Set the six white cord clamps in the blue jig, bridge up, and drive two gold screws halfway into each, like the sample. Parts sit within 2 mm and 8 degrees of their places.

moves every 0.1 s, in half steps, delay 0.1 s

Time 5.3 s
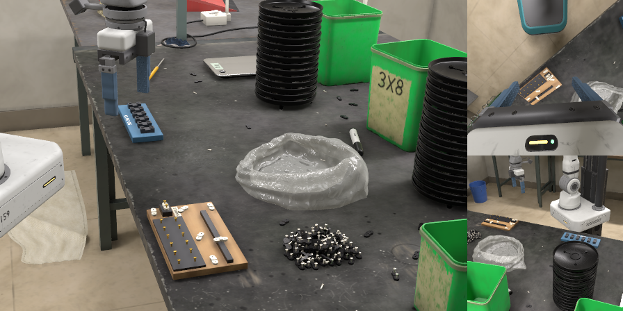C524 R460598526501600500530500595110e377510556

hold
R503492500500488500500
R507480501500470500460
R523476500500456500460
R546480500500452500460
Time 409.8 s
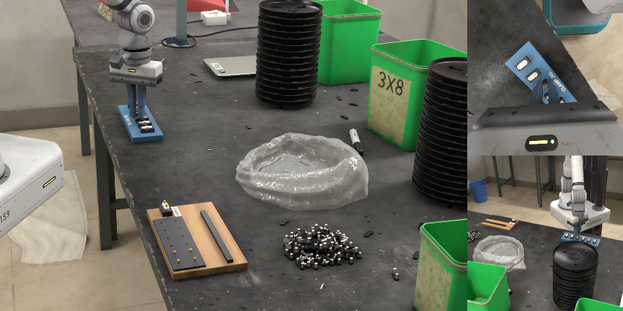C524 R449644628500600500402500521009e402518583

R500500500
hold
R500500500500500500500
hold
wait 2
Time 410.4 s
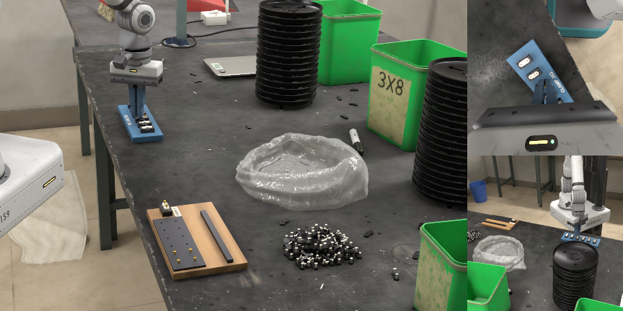C524 R449644628500600500402500518003e402518583

hold
R500502500
R498504499500508500500
R497504500498546499500
R494504501498588499500
R495504504500610500500
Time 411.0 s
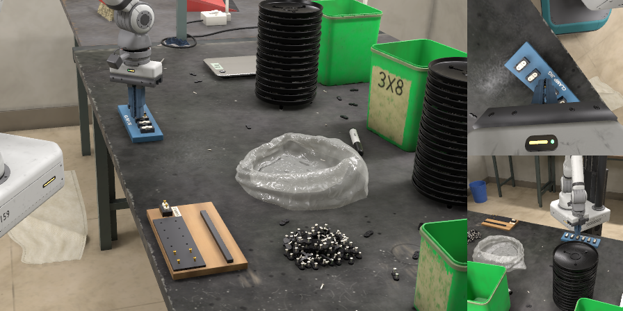C524 R449644628501600500412501548003e402518584

R495504504500616500500
R496504505499616502500
R498504506499616502500
R498504506500616500500
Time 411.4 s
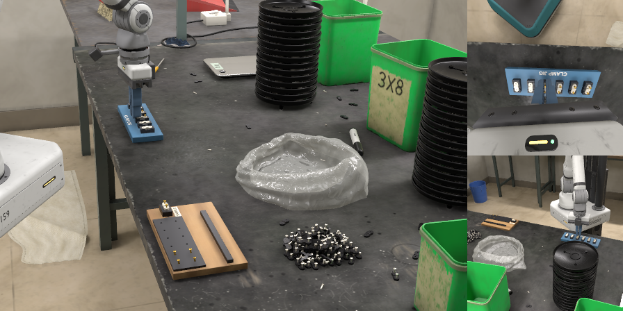C524 R448644629500600500477500597004e402518584

R501504506500616500500
R501504506500616500500
R504504505500610500500
R503504502500570500500
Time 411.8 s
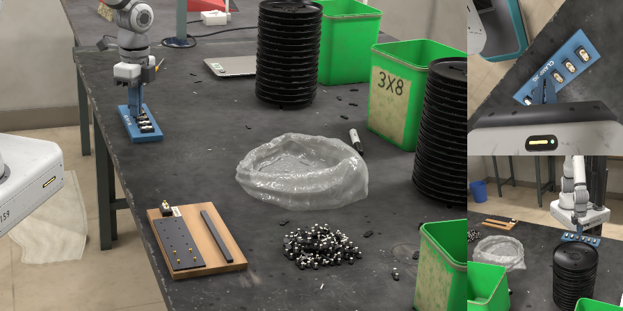C524 R448644630500600500556500583004e402519585

R500504500500528500500
hold
hold
R500502500500500500510
R500500500500500500508
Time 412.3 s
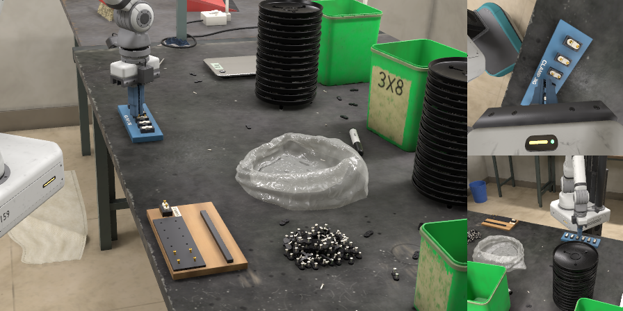C524 R448644631500600500565500576004e402519585

hold
hold
hold
hold
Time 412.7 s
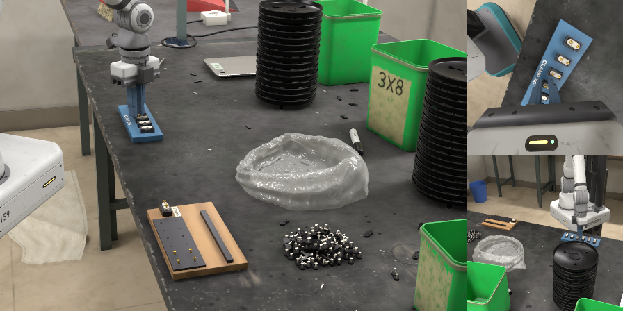C524 R448644631500600500565500576012e402519585

hold
R500486497
R502474491500498500500
R508466473500496500500
R515466451
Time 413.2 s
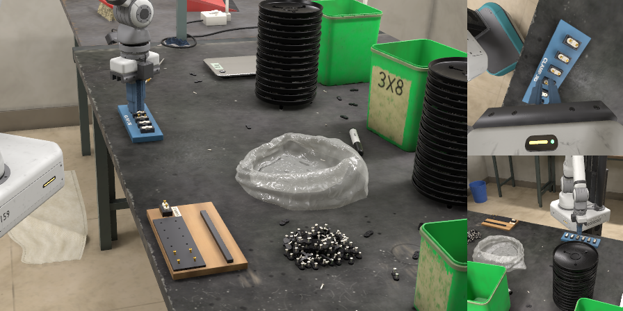C524 R449639628500600500564500577012e400517582

R522468426500496500500
R527474407
R531480392500496500500
R534484382
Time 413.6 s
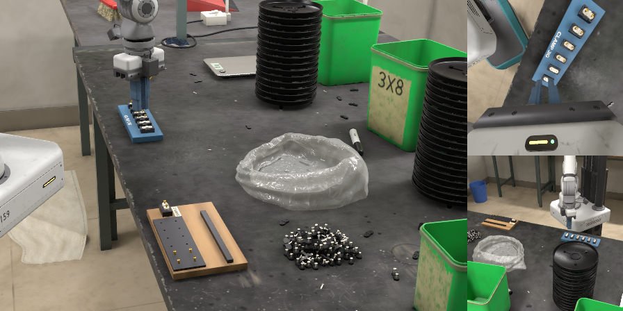C524 R455634610500600501562499578012e396514571

R536486376497496500500
R536488376497496500500
R536492376
R537494374500496500500
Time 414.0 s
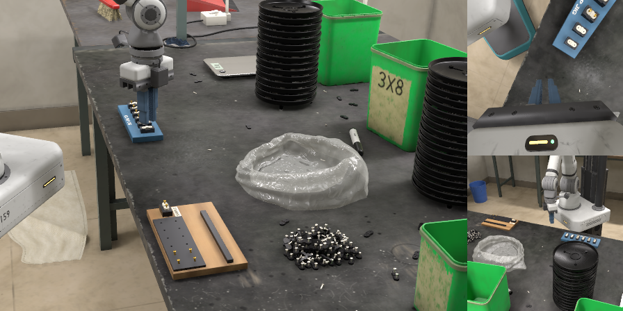C524 R462631583500600501560500580012e394513563

R537496374
R538498375498496499500
R538500375
R537502374497496500500
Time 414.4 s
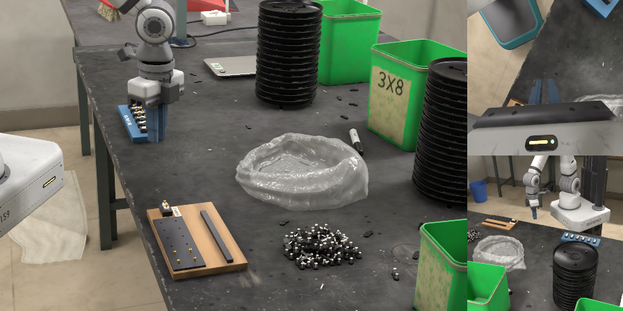C524 R470630557500600501558499581012e398513557

R537504374497496500500
R537506374497496500500
R537508374498496499500
R537510377
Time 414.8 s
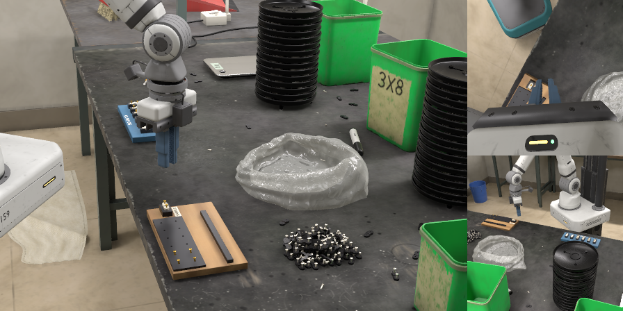C524 R477631531500600501556499583012e406516549

R536512379498496499500
R534514385
R532516396497496500500
R528518408
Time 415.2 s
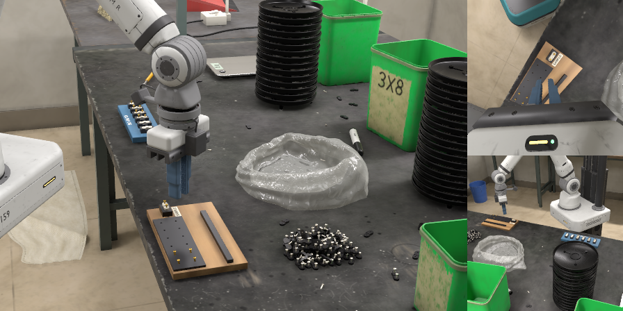C524 R484634507500600500554499584012e415521538

R523520422500496500500
R519522433500496500500
R516522449
R513524464498498499500
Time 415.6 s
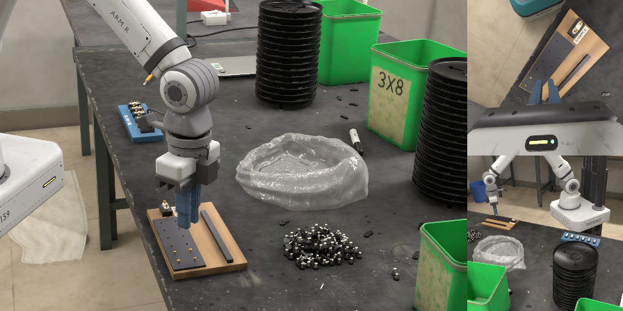C524 R488638492500600501552500585012e422527530

R507520478498498499500
R503516490
R501508496500498500500
hold
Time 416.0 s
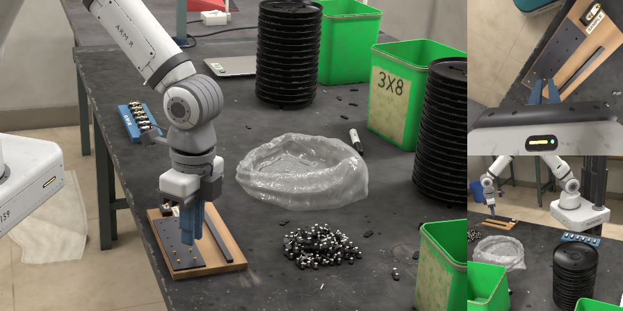C524 R489642489500600500551500586012e424529527

R500500500
hold
hold
hold
R499506502498500499500
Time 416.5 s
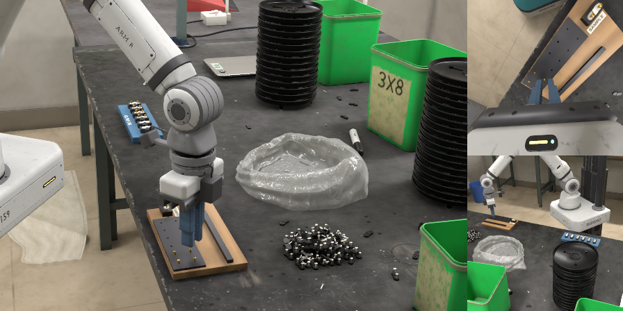C524 R489642489500600500551500586012e424529527

R499512502497500498500
R499514502
R500512500
R498510499
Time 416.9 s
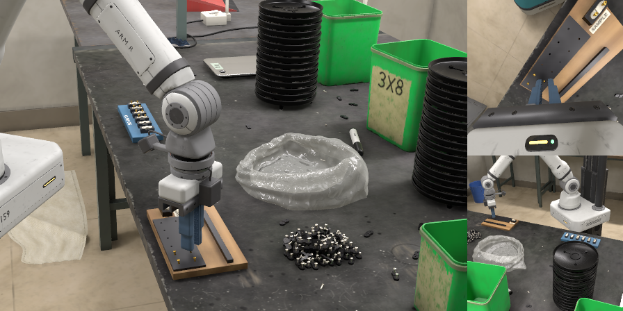C524 R489645489501600499551500586012e425530527

R498508499
R500506500
R500504500501500498497
hold
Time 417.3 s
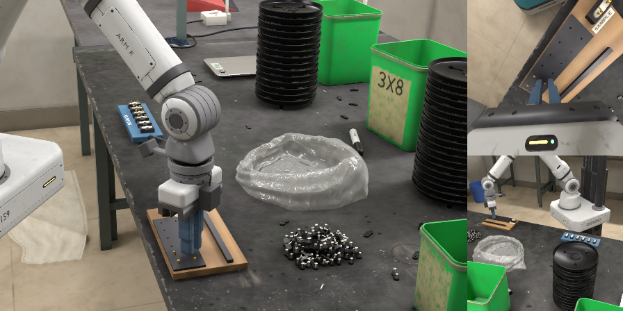C524 R489646489502600499550500586011e425530527

hold
R500498500500500500497
hold
R500500500
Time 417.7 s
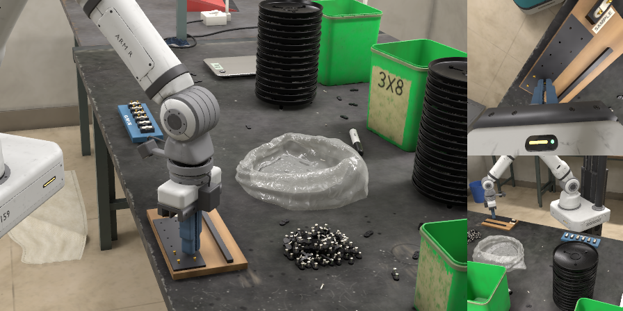C524 R489646489502600499550500586004e425530527

hold
hold
R500500500500500500509
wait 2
R500500500500500500509
R500500500500500500509
R500500500500500500509
R500500500500500500509
R500500500500500500509
hold
R500492500498500499505
R500478500
R497462510500480500500
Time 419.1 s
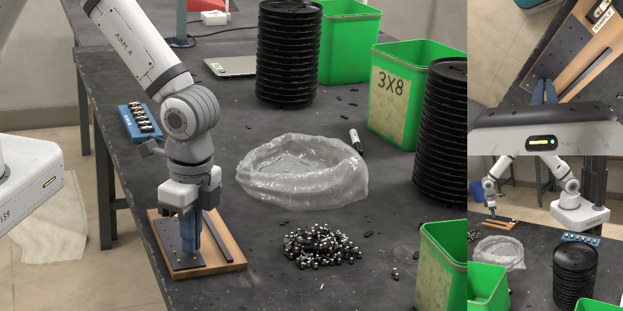C524 R489644489502600499550500586004e424529527

R494450528502446501500
R487450556502420501500
R479454582500410500500
R471462606500408500500
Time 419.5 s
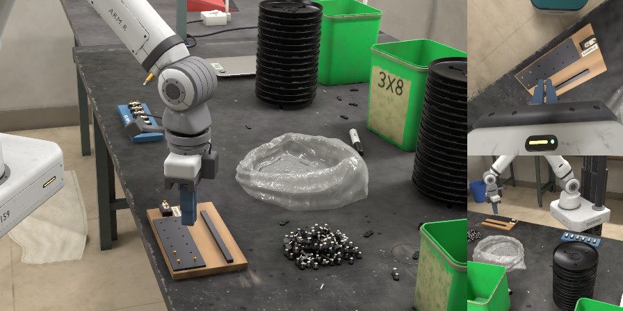C524 R487634500502600500502500600004e417523535

R468468619500410500500
R468476627502410501500
R468482629500410503500
R467486631502410501500
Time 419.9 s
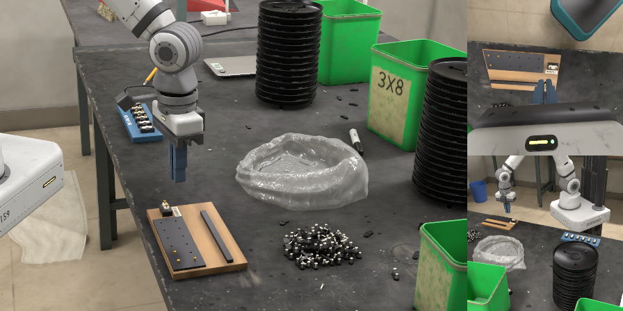C524 R480629526501600500440501580004e407516547

R467488631502410501500
R467492631502410501500
R467496631502408501500
R467498631502408501500
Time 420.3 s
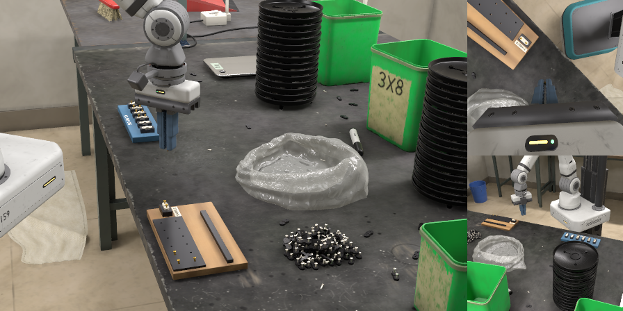C524 R473627554500600500403500525004e398513556

R468500629502410501500
R469504631502410501500
R469504631503410500500
R468508629503410500500
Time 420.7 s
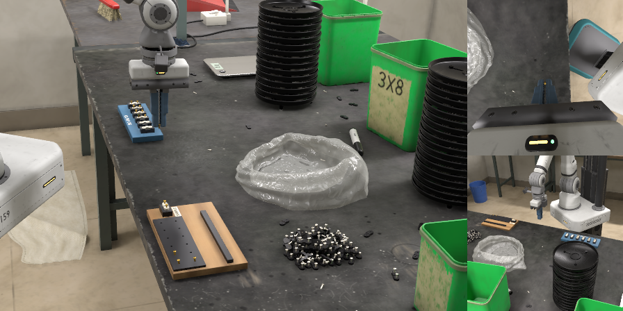C524 R466627581500600500408500460004e395513562

R468512627503410500500
R471516619502410501500
R474516609502410501500
R479518595502410501500
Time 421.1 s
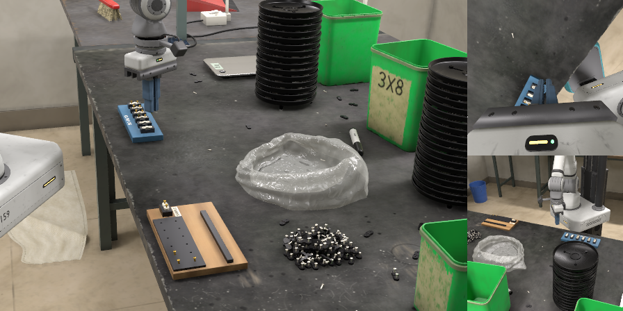C524 R459630606500600499452499412004e397514570

R483522581502410501500
R485524565503410500500
R489526550503410500500
R493524532500422500500
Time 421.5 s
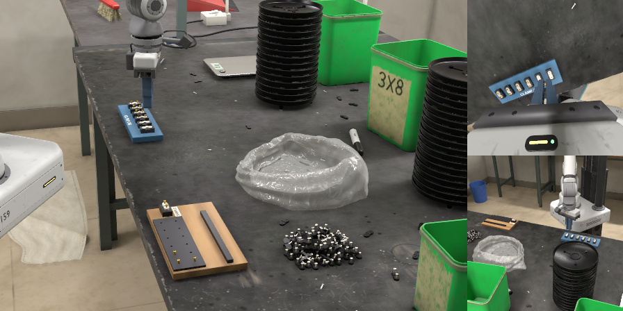C524 R456635620500600500517500401004e400516577

R497522518500442500500
R498514506502466501500
R500506500502486501500
hold
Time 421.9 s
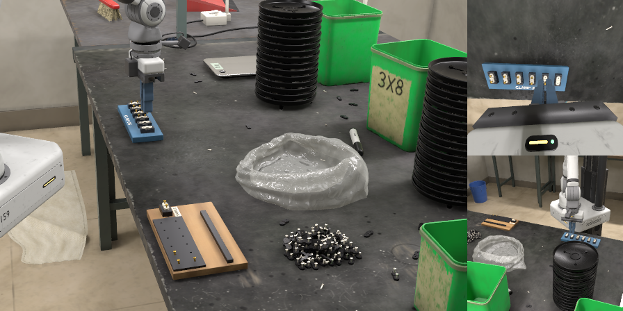C524 R456638623500600500544500410004e402517580

hold
hold
R500506500500500500490
R500512500
R500514500
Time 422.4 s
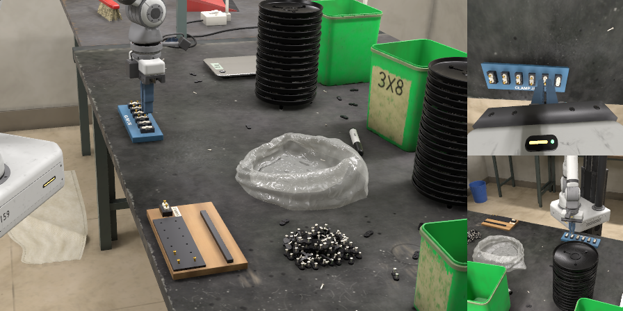C524 R456640623500600500545500410004e403518580

R498512499
R498510499
R500510500
R502508501
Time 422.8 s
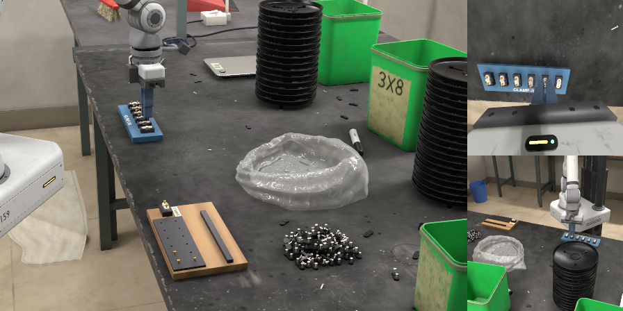C524 R456642623500600500544500410004e404518581

R500506500
hold
R500502500
R500502500
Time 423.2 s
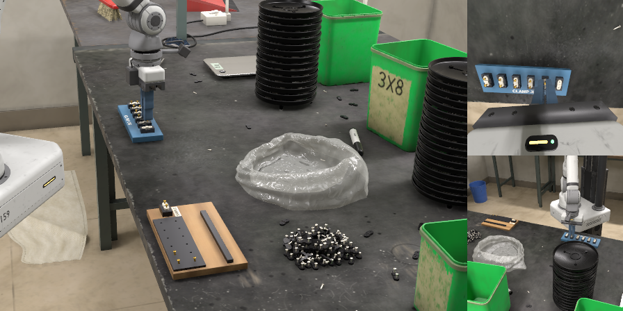C524 R456643623500600500544500410004e405518582

R500504500
hold
hold
R500502500500548500500
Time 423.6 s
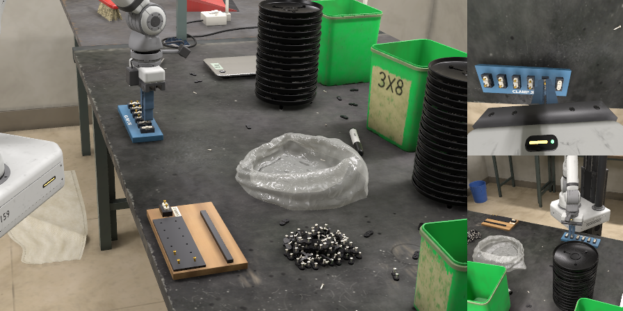C524 R456643623500600500544500410004e405519582

R500504500498594499500
R500504500498612499500
R500504500498614499500
R500504500500616500500
